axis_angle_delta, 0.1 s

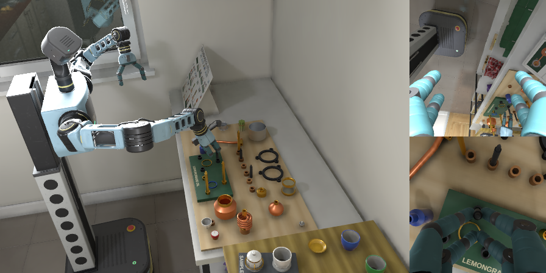R 587 -169 88, 33 9 -94, 27 -96 0, 5, tips 19 -11 130, 19 11 130, -19 4 130, -19 -6 130. L 307 300 258, 5 -34 -94, 99 16 0, 99, tips 19 58 131, 19 -57 131, -19 -57 131, -19 57 131. Base. Camera 329 -1493 1110, 14 81 -57, 97 -22 -8

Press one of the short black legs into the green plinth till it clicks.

right position: 0.1 0.1 -0.3; rotation: -0.94 -0.34 -0.01 0.7; gripper: 0.0; thumb: 0.0 1.2 -0.5; index: 0.0 -2.0 -1.1; middle: 0.0 -2.1 -1.3; ring: 0.0 2.1 -1.2
left position: 0.0 0.0 0.0; gripper: 9.9; thumb: 0.0 0.0 0.0; index: 0.0 0.0 0.0; middle: 0.0 0.0 0.0; ring: 0.0 0.0 0.0
